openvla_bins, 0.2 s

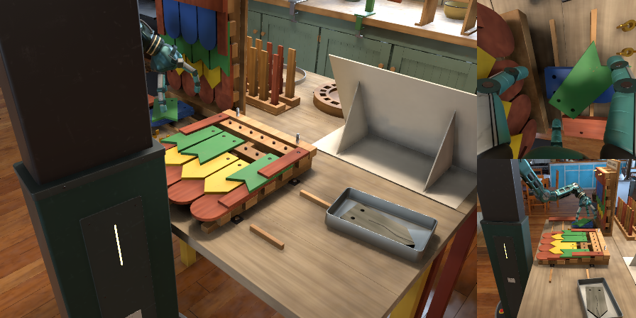R -189 -203 1362, 25 81 53, -96 28 2, 146, tips 0 -60 152, 80 46 149, -79 45 149. Base. Camera 633, 1 -85 -53

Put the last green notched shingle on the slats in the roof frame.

128 130 130 128 128 128 250 128 128 128 128 128 128 128 128 128 128 128 128
